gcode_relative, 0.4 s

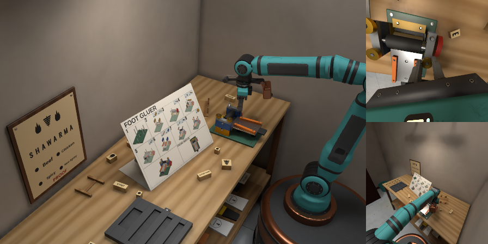R 490 31 108, 0 0 -100, 40 -91 0, 24. Base. Camera -43 1501 1110, 41 -70 -58, -86 -51 2

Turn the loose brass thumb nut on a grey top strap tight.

G91 G1 X0.2 Y-0.5 Z0.0 A0.0 B0.0 C0.0 S36.3
